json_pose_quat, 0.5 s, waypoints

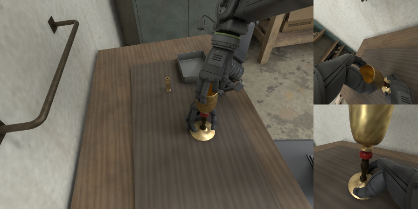R 550 48 768, -3 59 -81, 98 18 9, 49, tips 20 9 104, 20 68 105, 9 73 104, -8 35 51, -18 34 46. L 550 50 934, 1 0 -100, -48 -88 0, 49, tips 16 -9 105, 21 -70 105, 6 -71 105, -8 -35 48, -18 -35 43. Camera 625 433 1316, 11 -66 -74, -99 -5 -10
{"right": {"position": [0.550, 0.048, 0.768], "rotation": [0.209, -0.596, -0.739, -0.232], "gripper": 0.049, "thumb": [0.020, 0.009, 0.104], "index": [0.020, 0.068, 0.105], "middle": [0.009, 0.073, 0.104], "ring": [-0.008, 0.035, 0.051], "little": [-0.018, 0.034, 0.046]}, "left": {"position": [0.550, 0.050, 0.934], "rotation": [0.001, 0.969, -0.248, 0.003], "gripper": 0.049, "thumb": [0.016, -0.009, 0.105], "index": [0.021, -0.070, 0.105], "middle": [0.006, -0.071, 0.105], "ring": [-0.008, -0.035, 0.048], "little": [-0.018, -0.035, 0.043]}}

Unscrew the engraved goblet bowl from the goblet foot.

{"right": {"position": [0.550, 0.047, 0.759], "rotation": [0.210, -0.600, -0.739, -0.224], "gripper": 0.033, "thumb": [0.014, 0.019, 0.103], "index": [0.020, 0.066, 0.105], "middle": [0.006, 0.066, 0.104], "ring": [-0.008, 0.035, 0.049], "little": [-0.017, 0.034, 0.045]}, "left": {"position": [0.549, 0.049, 0.933], "rotation": [0.001, 0.984, -0.180, 0.003], "gripper": 0.050, "thumb": [0.013, -0.010, 0.105], "index": [0.020, -0.071, 0.105], "middle": [0.006, -0.072, 0.105], "ring": [-0.008, -0.034, 0.056], "little": [-0.017, -0.033, 0.050]}}
